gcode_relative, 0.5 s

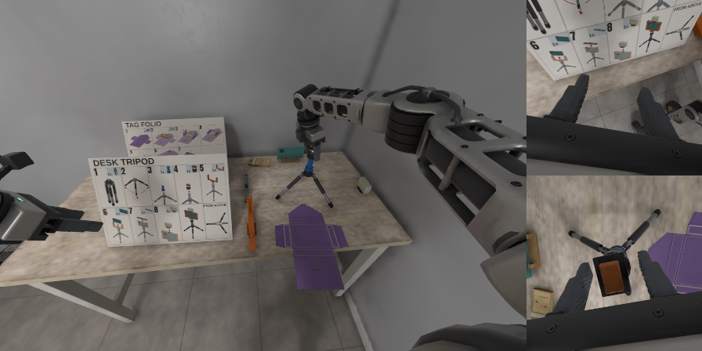R 607 -328 972, 1 -28 -96, -100 -8 1, 56. L 433 305 1012, 40 -32 -86, -62 -78 0, 60. Base. Head -14 41. Camera 122 -20 1338, 73 -18 -66, -24 -97 0

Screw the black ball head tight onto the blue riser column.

T1 G91 G1 X0.4 Y-1.1 Z-0.4 A14.2 B0.8 C0.2 S56.3
